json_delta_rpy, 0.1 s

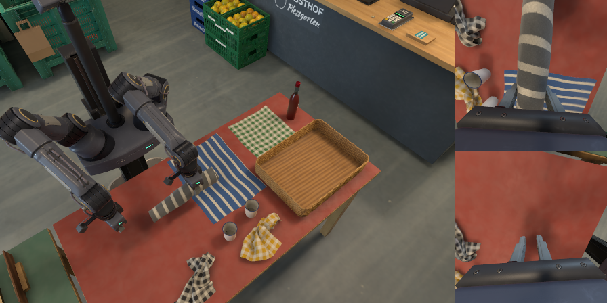R 508 -236 171, -1 0 -100, -97 -25 1, 22. L 547 69 177, 0 0 -100, -100 2 0, 53. Base. Camera 1103 -182 1216, -47 36 -80, 62 78 -1

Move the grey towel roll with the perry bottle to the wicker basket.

{"right": {"position": {"x": 0.1, "y": -0.4, "z": -0.1}}, "left": {"position": {"x": 0.1, "y": -0.4, "z": 0.0}, "grip": 0.39}, "base": {"forward": 0.1, "left": 1.0, "turn_left": 0.0}}
